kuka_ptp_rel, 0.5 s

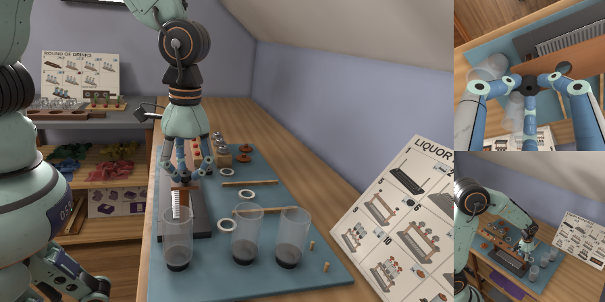R joints 20 11 121 4 42 -62, 362 -136 172, 0 0 -100, 77 63 0, 25, tips 0 -21 146, 18 10 145, -17 11 146. Torso joints 284. Base. Camera 328 -634 449, 21 89 -41, 98 -20 7

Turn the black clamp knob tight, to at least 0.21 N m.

PTP_REL {A1 -0.03, A2 0.13, A3 -0.18, A4 -0.10, A5 0.18, A6 62.07}
GRIP(10.3)
SET_middle({middle_x -0.6, middle_y -1.7, middle_z 0.8})
